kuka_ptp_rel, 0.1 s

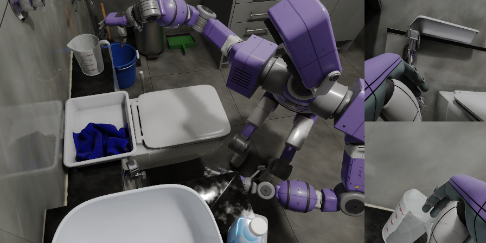R joints -42 63 115 105 51 -84 50, 336 -703 845, 10 -29 -95, 33 -89 31, 62, tips 15 8 124, 21 85 125, 4 85 125, -13 86 121. L joints 71 32 -76 103 -34 6 112, 406 -134 486, -21 -82 -54, -73 50 -47, 58, tips 15 -10 125, 21 -84 125, 4 -84 126, -12 -84 122. Torso joints 102. Camera 871 -15 1466, -49 -31 -81, -58 82 4

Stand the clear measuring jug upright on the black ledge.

END
